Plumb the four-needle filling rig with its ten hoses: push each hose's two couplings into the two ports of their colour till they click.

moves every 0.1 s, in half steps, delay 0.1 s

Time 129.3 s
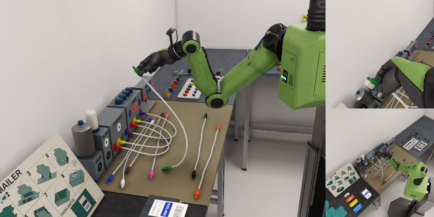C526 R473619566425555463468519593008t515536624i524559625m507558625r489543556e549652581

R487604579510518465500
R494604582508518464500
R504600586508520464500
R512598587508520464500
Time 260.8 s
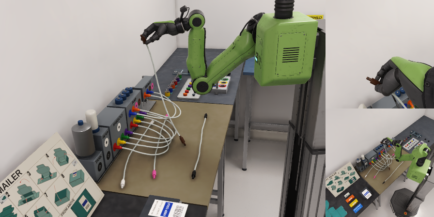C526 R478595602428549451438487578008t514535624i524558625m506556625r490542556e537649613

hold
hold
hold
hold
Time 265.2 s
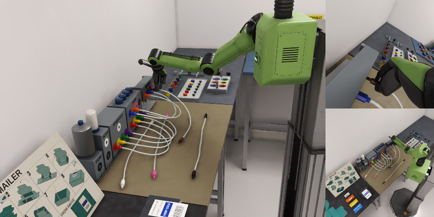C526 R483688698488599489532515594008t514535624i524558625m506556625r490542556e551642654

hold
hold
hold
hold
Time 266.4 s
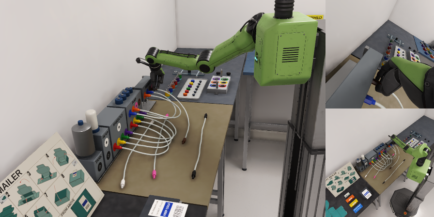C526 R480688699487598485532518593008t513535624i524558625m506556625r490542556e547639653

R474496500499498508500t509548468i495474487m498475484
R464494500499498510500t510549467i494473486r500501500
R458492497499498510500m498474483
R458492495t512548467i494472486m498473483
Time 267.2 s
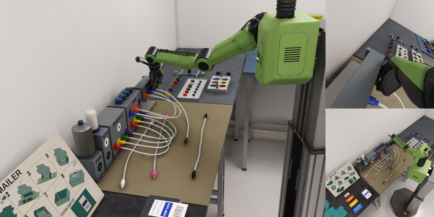C526 R478688699483597484533521592006t511537623i524559626m505557625r490543556e544637652

R486496499502496500500t509538480i496479491m500481489r500499502
R494498500500498496500t505511496i499495497m500497496r500499505
R502500500500498496500t504492501i502506499m501509499r500497509
R504500502t505488502i503507500m502510500
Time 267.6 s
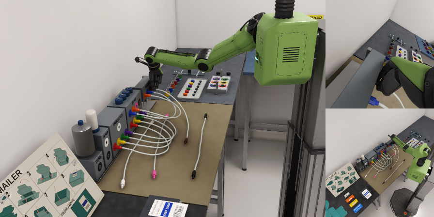C526 R477688699485598484532520593007t511537623i520561626m504559625r490542558e545637653

R504498504500500500500t504487502i502507500m502509501r500499505
Rt501494500i501503500m501504500
R504496502m501500500
R506478504502500498500t499501500m500499500
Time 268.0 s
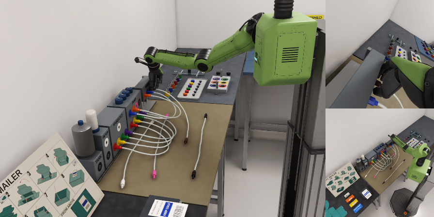C526 R478688699486598484532519593028t516525625i524568625m506569625r490540566e545637653

R512458505502500496500i499499500m500499500
R526442500507500492500
R541438493511496491500
R546454475517480491500
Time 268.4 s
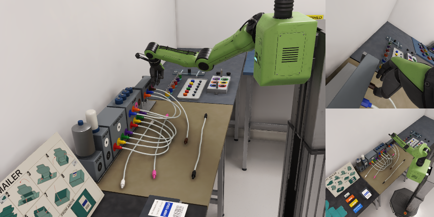C526 R481680700489598487533516593027t515526625i524567625m507568625r490540566e547637655

R543476455520462493500
R542494439520452493500
R541502431519448493500
R541510425515448493500
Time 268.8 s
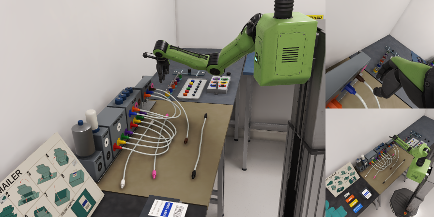C526 R491673693496600499511501599026t515526625i523567625m507568625r490540566e562646659

R542518419512446495500
R540528417508446495500
R538538414506446494500
R536546412502444496500
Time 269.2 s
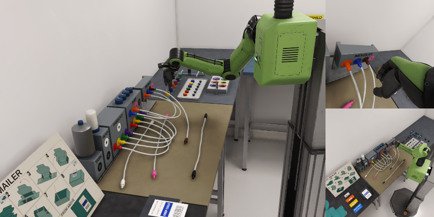C526 R500677677498600508472491596026t515526625i523567625m507568625r490540566e579653659

R536554410500444496500
R536562408496444498500
R538566406494446502500
R543566405492446503500
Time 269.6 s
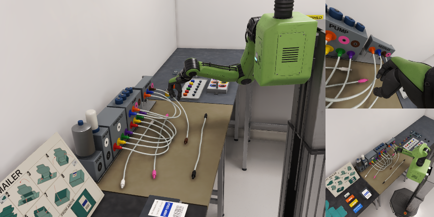C526 R508688659497600509436492576026t515526625i523567625m507568625r490540566e596659656

R546560407492450505500
R539542424491462507500
R530526446494474506500
R516514469498486504500
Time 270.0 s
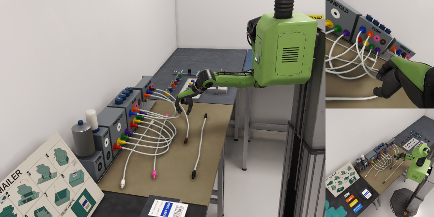C526 R517699640492600502414492550026t515526625i523567625m507568625r490540566e613662650

hold
hold
hold
hold
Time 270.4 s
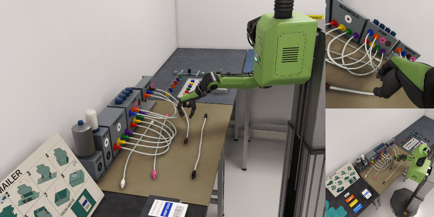C526 R519701637490600500411491544026t515526625i523567625m507568625r490540566e617662648

R500502500500500500500
B498500505
R500500500 B492500518
R500498498 B483499536
B475499552
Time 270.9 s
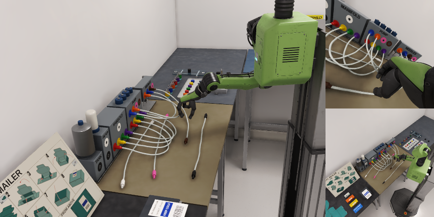C526 R519701635490600500410492542026t515526625i523567625m507568625r490540566e617662648

B471498561
R502498498 B470498563
B473499557
B479499544
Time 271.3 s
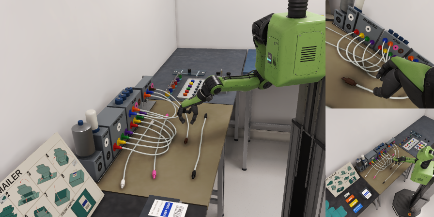C526 R520701618490600498404491526026t515526625i523567625m507568625r490540566e614662648

R500502502 B488499528
hold
R498502502
hold
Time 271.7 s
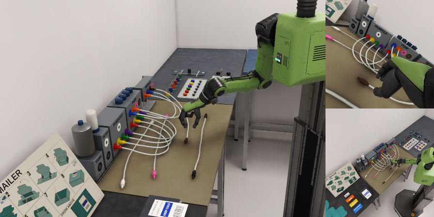C526 R522701610491600497402491517026t515526625i523567625m507568625r490540566e612662648

hold
hold
hold
hold
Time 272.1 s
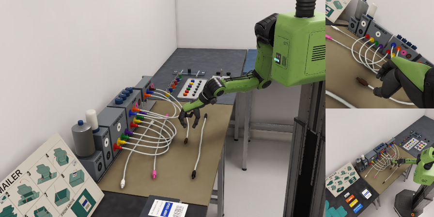C526 R521701610491600497402491518026t515526625i523567625m507568625r490540566e612662648

hold
R489524487498498498500t500503499
R480546475496498496500t501509498i500497499m500497499r500500498
R476550470496498496500t500504499i500499500m500499500r500500499
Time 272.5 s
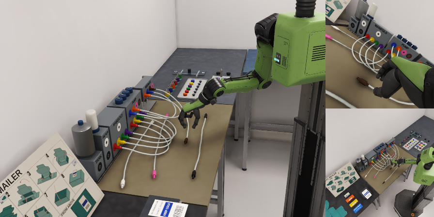C526 R520703609491600497402492518026t515527624i523567625m507568625r490540566e612663646

R482546475496498496500t500508498i500496499m500496499r500500498
R489542485496498498500t499495501i500501501m500500501r500500501
R496534496
R500520500
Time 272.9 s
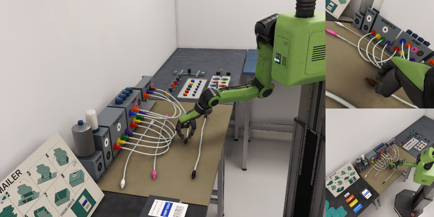C526 R517713604495600494401496516016t515533623i523564625m507565625r490540565e611668636

hold
Rt501498501
Rt501502501i500495500m500495500
Rt501503501i500494500
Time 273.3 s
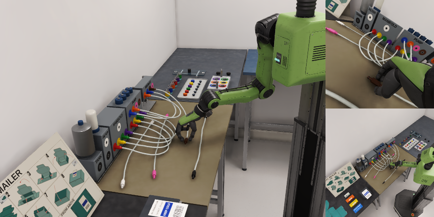C526 R517715604494600493401495516022t514529624i523566626m507566625r490540566e611669635

Rt501504501i500494500m500494500
Rt501505500i500494500m500494500
Rt501506500i500494500m500494500
Rt501502499i500498499m500494499
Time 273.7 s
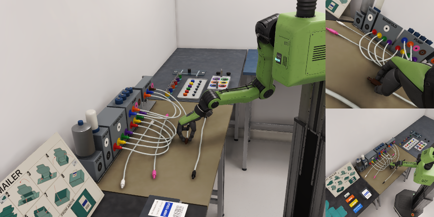C526 R517715604494600493401496516013t514532625i524560626m507559626r490540566e611669635

Rt502506499i500496499m500498499
Rt503514496i499493497m499495497r500500498
Rt503522493i498490497m499492496r500500497
Rt504524491i498489496m499491495r500500497
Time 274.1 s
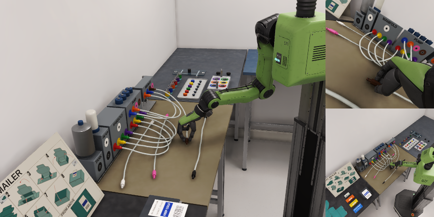C526 R517715603495600493401496516010t514532625i524557626m507556625r490540565e611669635

Rm499490495r500500497
Ri497488496r500500497
Rr500500497
hold
